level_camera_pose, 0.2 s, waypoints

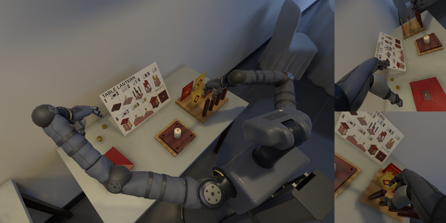R 241 772 703, -1 100 0, -70 0 71, 20, tips 15 22 124, 16 71 125, 6 43 74, -10 40 66, -21 39 60. L -327 650 423, 0 100 0, -39 0 -92, 96, tips 15 12 123, 21 -106 124, 4 -106 125, -13 -107 122, -28 -104 102. Base. Camera 1795, 0 79 61, 100 0 0
R560693426499600500430500571020t500500500i500500500m500500500r500500500l500500500 L418662356500600500461500408096t500500500i500500500m500500500r500500500l500500500 B500500500

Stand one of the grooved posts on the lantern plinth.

R560694426500600500430500571016t500503500i499497499m500500501r501500500l501500500
